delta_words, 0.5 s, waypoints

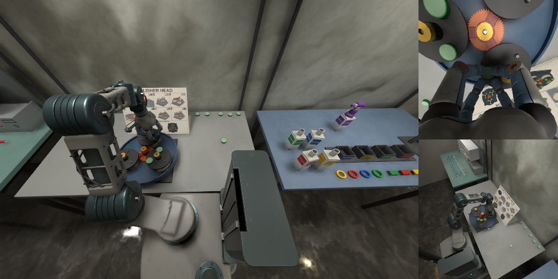R -321 606 507, 0 100 -1, -29 0 96, 23, tips 0 -21 157, 20 0 157, 0 21 157, -22 0 157. Base. Head -90 52. Camera 744, 0 79 62, 100 0 0

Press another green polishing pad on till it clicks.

R close 23t500516495i480500493m500479493r521500493 B500500500 E501500
